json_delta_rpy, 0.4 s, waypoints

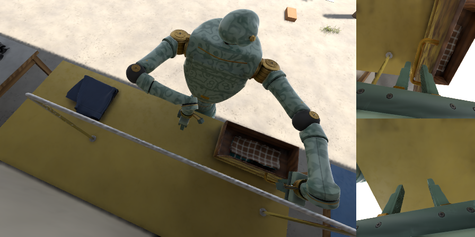R 404 -60 194, 11 1 -99, 99 1 11, 51. L 568 439 343, -13 1 -99, -99 -1 13, 22. Base. Camera 759 -18 1073, -39 -9 -92, -36 93 6

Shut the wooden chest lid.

{"right": {"position": {"x": -0.1, "y": 0.1, "z": 0.0}}, "left": {"position": {"x": -3.2, "y": 0.0, "z": -30.3}, "rotation": {"roll": -0.1, "pitch": 0.0, "yaw": 0.0}}, "base": {"forward": 0.1, "left": 0.0, "turn_left": 0.0}}
